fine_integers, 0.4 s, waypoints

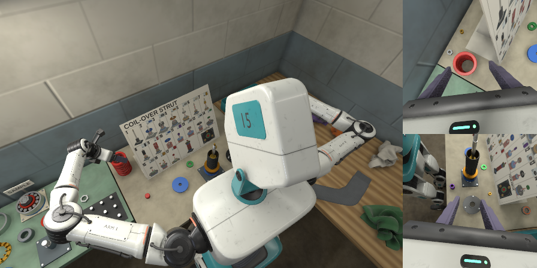R 357 -315 1032, 7 57 -82, 99 -12 0, 56. L 599 341 966, 27 -31 -91, -74 -67 0, 104. Base. Camera -60 246 1856, 52 -31 -80, -50 -87 2
35695,-31502,103180,-20002,-17714,-6268,5629,59902,34084,96634,26617,-11791,5695,10351,0,0,0

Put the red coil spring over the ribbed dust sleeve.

35697,-31508,103149,-19996,-17709,-6262,5629,61709,34484,94712,26658,-11696,5832,10351,3,-1,0
